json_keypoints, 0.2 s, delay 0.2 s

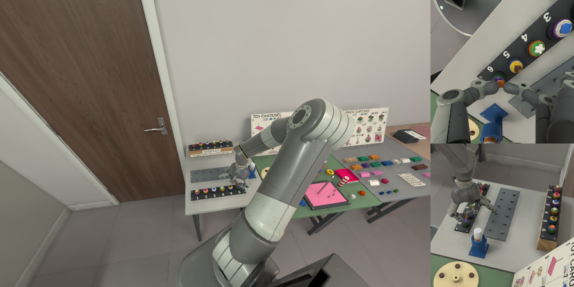R 364 -278 54, 0 0 -100, 94 35 1, 7, tips 0 -18 158, 30 120 161, 0 12 160, -30 115 164. Camera 10 110 825, 64 -41 -66, -54 -84 0
{"arm": {"points": [363.0, -278.8, 174.0, 350.8, -283.0, 53.9, 376.3, -273.6, 54.0], "thumb": [0.0, -18.5, 158.4], "index": [30.3, 119.8, 161.4], "middle": [0.0, 12.0, 160.2], "ring": [-30.3, 115.3, 164.3]}}

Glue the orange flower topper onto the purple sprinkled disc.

{"arm": {"points": [358.6, -283.5, 166.6, 347.5, -287.3, 46.6, 370.0, -278.8, 46.7], "thumb": [0.0, -17.3, 157.6], "index": [30.3, 119.6, 162.0], "middle": [0.0, 10.3, 159.5], "ring": [-30.3, 115.3, 164.2]}}
